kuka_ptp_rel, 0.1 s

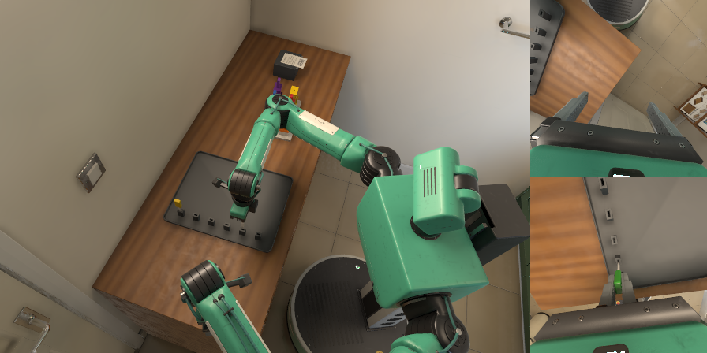R joints 84 47 -76 116 -89 100 92, 510 -197 963, -1 0 -100, -40 -92 0, 11. L joints 109 29 -92 88 106 -98 60, 618 118 1092, 0 0 -100, 0 100 0, 110. Torso joints 572. Base. Camera 558 349 2052, -11 -54 -84, -99 11 6

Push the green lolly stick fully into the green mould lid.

R: PTP_REL {A1 2.33, A2 0.01, A3 -0.14, A4 -0.38, A5 2.08, A6 0.72, A7 0.06}
R: GRIP(0.1)
L: PTP_REL {A1 0.03, A2 -0.01, A3 -0.10, A4 0.01, A5 0.03, A6 0.08, A7 -0.01}
